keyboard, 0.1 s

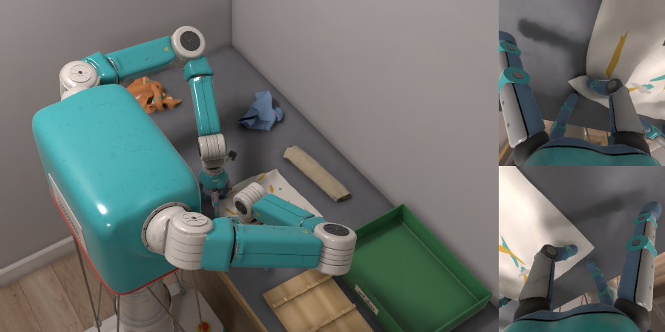R 23 1465 966, -2 100 1, -83 -1 -56, 22, tips 0 -18 123, 92 0 112, 0 18 123, -96 0 108. L -76 1467 1140, 1 100 -1, 99 -1 13, 22, tips 0 18 124, 96 0 108, 0 -17 123, -92 0 112. Base. Camera 1484, 1 76 65, 100 -2 0

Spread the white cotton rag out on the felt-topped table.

R> d1 f2 L> f2
